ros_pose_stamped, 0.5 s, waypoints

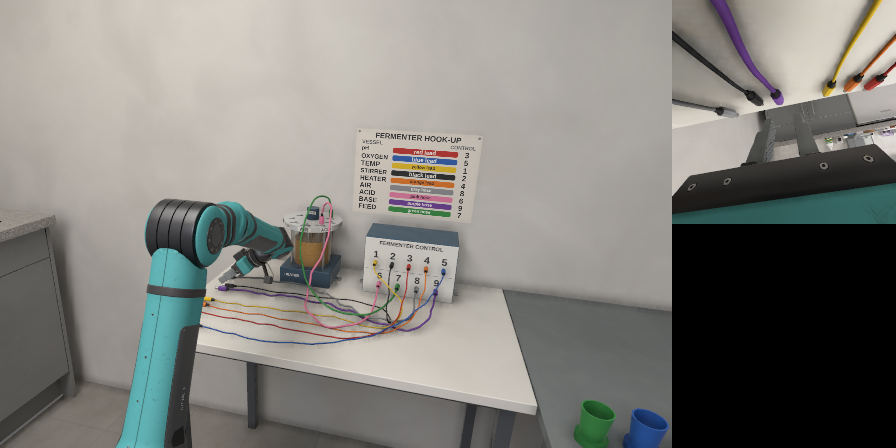R 770 275 53, -12 78 -61, -99 -15 0, 27. Camera -336 -468 652, 91 30 -30, 33 -94 4
pose: {position: {x: 0.7705, y: 0.2749, z: 0.0532}, orientation: {x: -0.681, y: 0.586, z: 0.333, w: 0.285}}
gripper: {position: 0.0269}

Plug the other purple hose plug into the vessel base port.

pose: {position: {x: 0.7709, y: 0.2758, z: 0.0166}, orientation: {x: -0.680, y: 0.587, z: 0.334, w: 0.285}}
